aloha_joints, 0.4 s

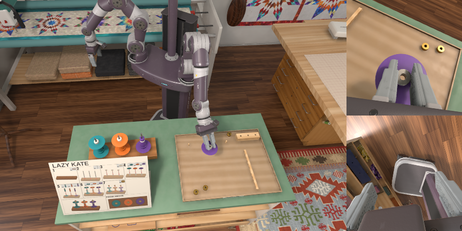R joints 58 -15 43 110 0 42 10, 204 -418 1031, 0 0 -100, -93 -38 0, 94. L joints 36 3 45 103 -140 17 -27, 409 498 1020, 43 56 -71, 79 -61 1, 22. Torso joints 732. Base. Camera 993 588 2021, -53 -28 -80, -50 87 2
[0.633, 0.046, 0.778, 1.792, -2.438, 0.304, -0.471, 0.24, 1.007, -0.270, 0.758, 1.920, -0.006, 0.731, 0.181, 1.00, 0.732, 0.000, 0.000, 0.000]

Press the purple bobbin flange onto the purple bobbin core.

[0.398, -0.017, 0.725, 1.903, -2.376, 0.312, -0.506, 0.00, 1.008, -0.276, 0.791, 1.905, -0.004, 0.719, 0.178, 1.00, 0.738, 0.000, 0.000, -0.001]
